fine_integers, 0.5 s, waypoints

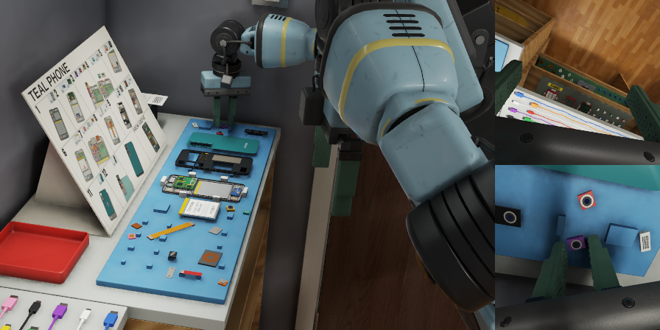R 380 -714 30, 0 -1 -100, 99 16 -1, 23. L 330 157 335, 0 0 -100, 0 100 0, 110. Base. Camera 538 923 744, -12 -88 -45, -99 10 7
37963,-71437,2961,20389,23866,-155,2325,33034,15668,33500,-3,31413,-13,11000,0,0,0

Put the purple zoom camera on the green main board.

37962,-71436,2761,20388,23856,-152,1325,33036,15671,33492,1,31366,20,11000,-77,-19,-4
